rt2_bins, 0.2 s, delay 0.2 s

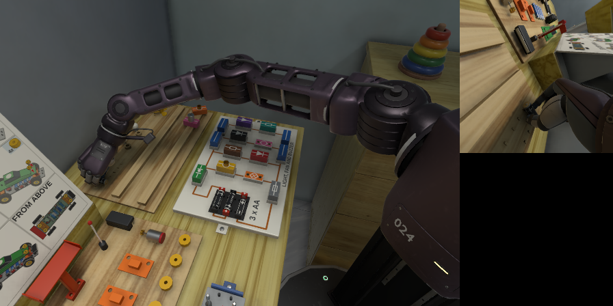R 563 -485 21, 31 -26 -91, 66 76 1, 5, tips 12 25 104, 13 50 106, 5 36 62, -8 34 56, -18 33 50. Base. Camera 456 65 568, -30 -65 -70, -92 40 2

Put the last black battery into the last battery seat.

0 128 128 128 128 128 128 255 128 129 127 128 127 128 128 128 127 128 128 127 128 128 128 128 128 128
